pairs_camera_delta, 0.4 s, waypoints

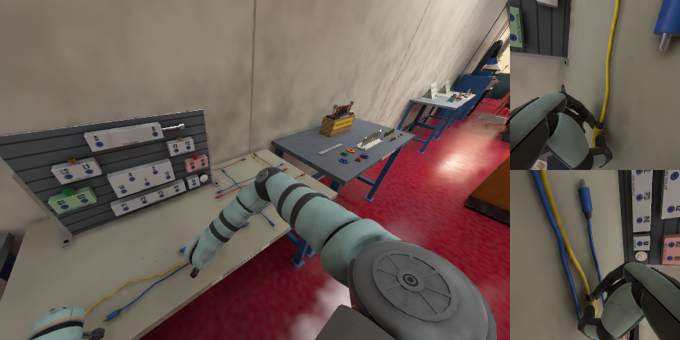R -150 287 687, 41 49 76, -60 -48 64, 5, tips 15 25 91, 15 50 93, 6 37 55. L -532 436 438, -49 85 16, 60 47 -64, 6, tips 15 -26 91, 15 -50 92, 5 -38 54. Base. Head -38 31. Camera 637, 5 -82 -57

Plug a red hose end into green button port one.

R: position x=+2 y=-36 z=-25 rotation rx=+0.0 ry=+0.3 rz=-0.4 grip=+8 thumb thumb_x=-1 thumb_y=-4 thumb_z=+0 index index_x=-1 index_y=+7 index_z=-1 middle middle_x=+0 middle_y=+0 middle_z=+7 | L: position x=+3 y=-36 z=-25 rotation rx=+0.0 ry=-0.2 rz=+0.4 grip=+8 thumb thumb_x=+0 thumb_y=+4 thumb_z=+0 index index_x=-1 index_y=-7 index_z=-1 middle middle_x=+0 middle_y=+1 middle_z=+7 | base forward=+0 left=+0 turn_left=+0.0
